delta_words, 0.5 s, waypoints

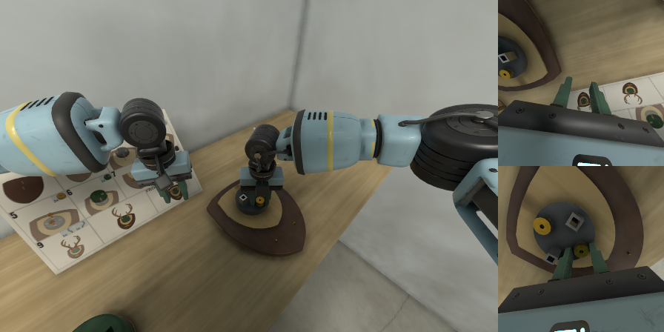R 33 440 332, 0 100 0, 100 0 1, 32. L -187 364 290, 0 100 0, -97 1 -24, 34. Base. Head 0 42. Camera 1368, 0 67 74, 100 0 0

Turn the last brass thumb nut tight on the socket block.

R right 3 away 2 tipnear 1 ccw 65 L right 0 B500500500
